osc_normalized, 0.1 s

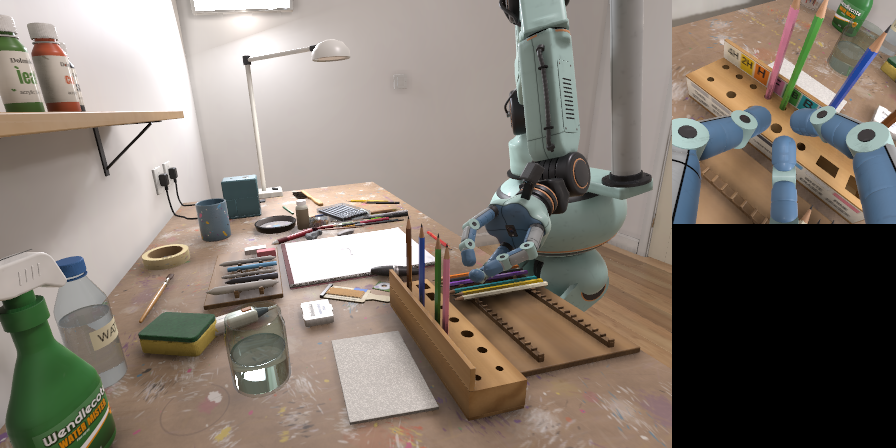R 398 473 101, 83 45 -33, 40 -89 -22, 15, tips 0 -19 147, 12 7 147, -12 7 147. Base. Camera 669 903 328, -16 -94 -30, -98 19 -7

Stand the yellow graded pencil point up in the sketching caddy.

[-0.097, -0.036, -0.023, 0.036, 0.244, 0.036, 0.78, 0.000, 0.000, 0.000, 0.000, 0.000, 0.000, 0.000, 0.000, 0.000, 0.000, 0.000, 0.000]
